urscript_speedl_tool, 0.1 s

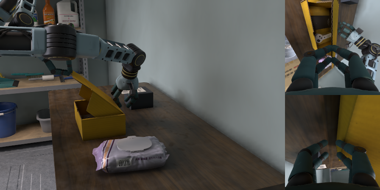R -83 359 1149, -22 90 37, -94 -10 -32, 18, tips 19 -19 131, 19 15 130, -19 19 131, -19 -19 131. L -269 212 1064, 67 74 5, 71 -66 24, 0, tips 18 4 129, 19 -6 129, -19 -9 130, -19 3 130. Base. Camera 445, 0 28 96, 100 1 0

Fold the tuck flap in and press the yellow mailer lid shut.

speedl(in_tool([0.000, 0.000, 0.000, 0.00, 0.00, 0.00]), a=5) # right
rq_move(204) # right
set_thumb([0.000, 0.000, 0.000]) # right
set_index([0.000, 0.000, 0.000]) # right
set_middle([0.000, 0.000, 0.000]) # right
set_ring([0.000, 0.000, 0.000]) # right
speedl(in_tool([0.008, -0.079, 0.036, -0.36, 0.03, 0.09]), a=5) # left
rq_move(255) # left
set_thumb([-0.001, -0.010, 0.002]) # left
set_index([0.000, 0.000, 0.000]) # left
set_middle([0.000, 0.000, 0.000]) # left
set_ring([0.000, -0.012, 0.005]) # left
set_base([0.000, 0.000, 0.00])
